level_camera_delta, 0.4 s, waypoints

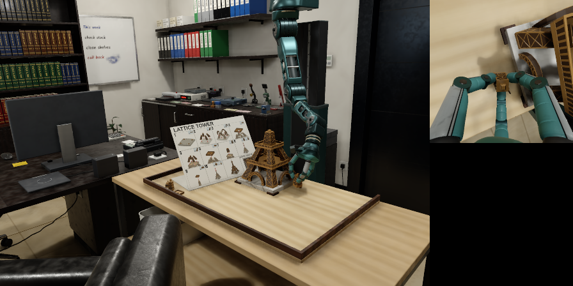R 330 520 1294, -35 94 3, 8 0 100, 22, tips 0 -20 152, 17 10 152, -16 9 152. Base. Camera 594, -1 26 96, 100 4 0

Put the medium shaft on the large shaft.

R497433498488546488485t500515493i482489490m518489489 B500500500
